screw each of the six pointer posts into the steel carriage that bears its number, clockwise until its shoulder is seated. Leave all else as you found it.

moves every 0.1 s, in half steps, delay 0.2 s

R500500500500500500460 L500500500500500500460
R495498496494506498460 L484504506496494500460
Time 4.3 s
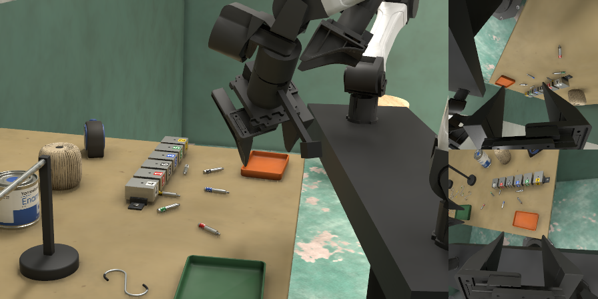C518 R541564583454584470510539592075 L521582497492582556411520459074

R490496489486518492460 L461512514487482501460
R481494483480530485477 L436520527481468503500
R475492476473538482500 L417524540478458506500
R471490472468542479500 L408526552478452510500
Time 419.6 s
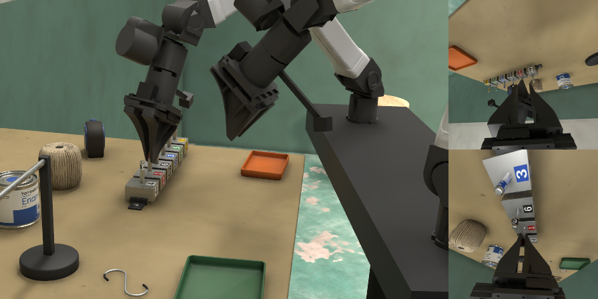C518 R472599534474590466580500440007 L507579509447579529449498414023

R493490495491622496500
R491486496490606498511
R489488500494530499500
R490492502498444504500
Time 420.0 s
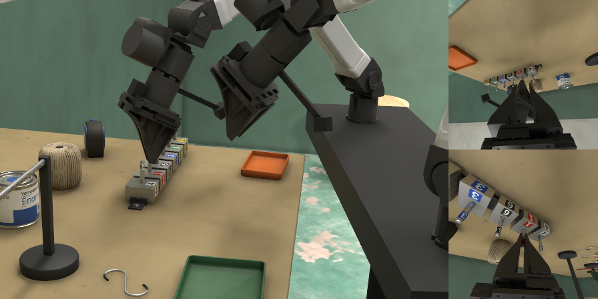C518 R472599534460591488521497402007 L507579509447579529449497414023

R491492500503392508500
R496486498506378511500
R497480497505378513500
R499482497504394511482
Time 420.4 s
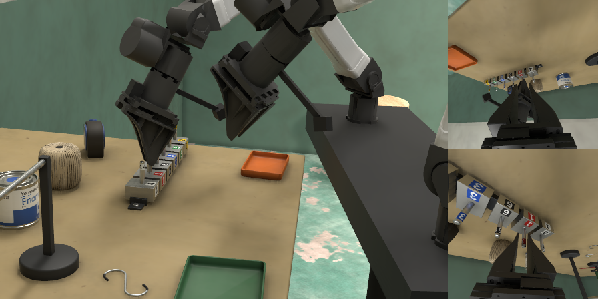C518 R471599534468590472564499423018 L507579509447579529449498414023

R499484493499470506500
R498494488494556499500
R496496494493608497500
R494496493493620497500
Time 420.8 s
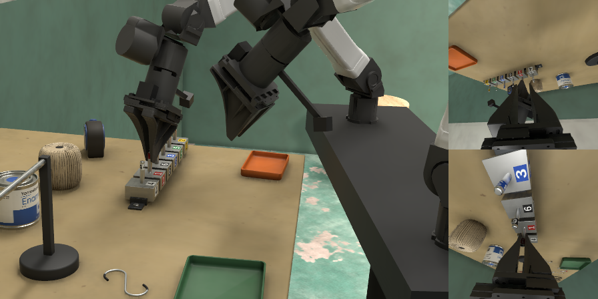C518 R472599534474590465580500441007 L507579509447579529449498414023

R492492492491622496500
R492488494490606498511
R491490496493530501500
R490494498498446504500
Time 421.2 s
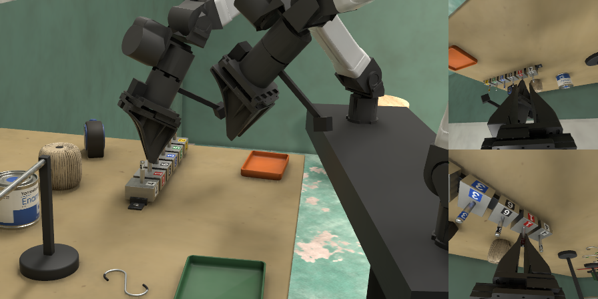C518 R472599534459591491514496401013 L507579509447579529449498414023

R492494499503392508500
R496486500506376511500
R497482501506376511500
R498482499506394511482
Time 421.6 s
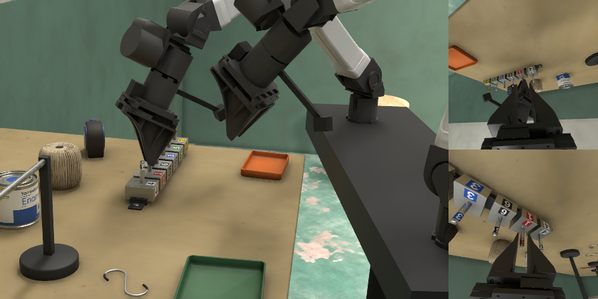C518 R471599534465590475556498417018 L507579509447579529449498414023

R498488495499472506500
R501502492494558498500
R499506497492610492500
R499506497492622492500
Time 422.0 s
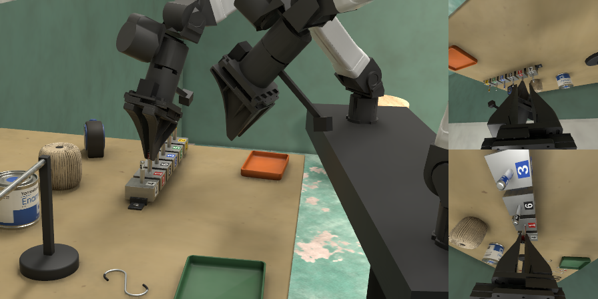C518 R472597533476590464586502449007 L507579509447579529449498414023

R499502497492622494500
R497498497491608496511
R496500500494532498500
R495502502500444500500
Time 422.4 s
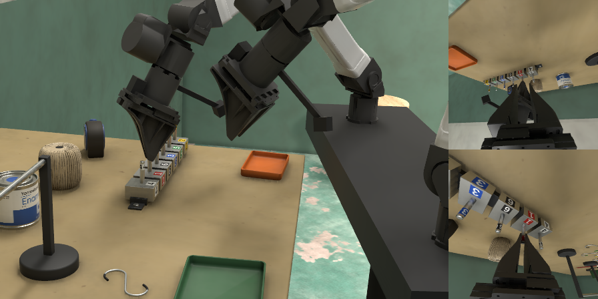C518 R472598534459590487522496403007 L507579509446579529449498414023

R496500500506390507500
R498492499507378509500
R498486499506378511500
R496482500506386511500
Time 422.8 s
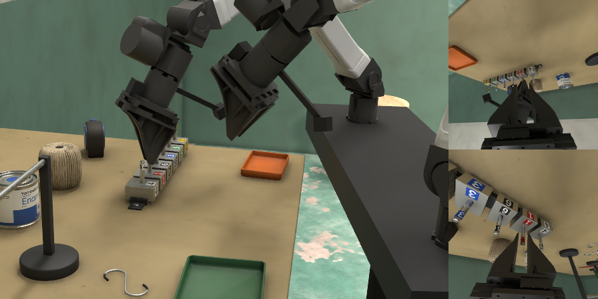C518 R471599534468590472564499424018 L507579509446579529449498414023

R492484499502426510500
R493494497499470506500
hold
R498508504
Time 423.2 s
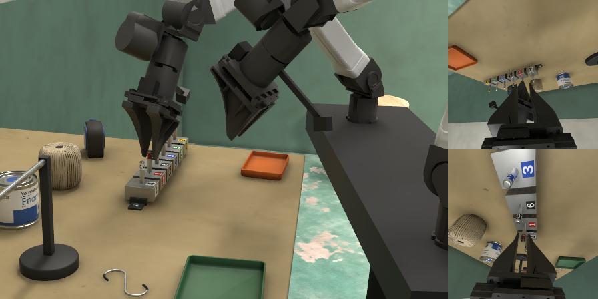C518 R471596534480590460594506467018 L507579509446579529449498414023

R501510503499506497482
R504512500498544495500
R504516500497588492500
R500518504496616489500
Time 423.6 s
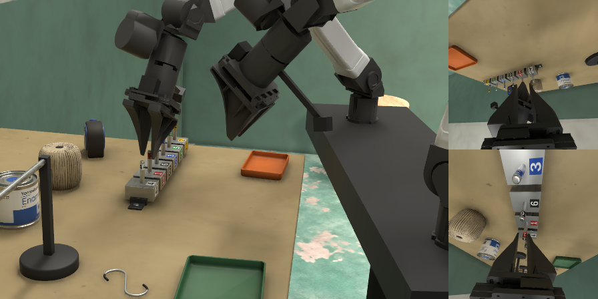C518 R472596533480589460593505464008 L507578509446579529449497414023

R501516503496622489500
R501512503493624491500
R499508502492606492511
R499510502496530494500
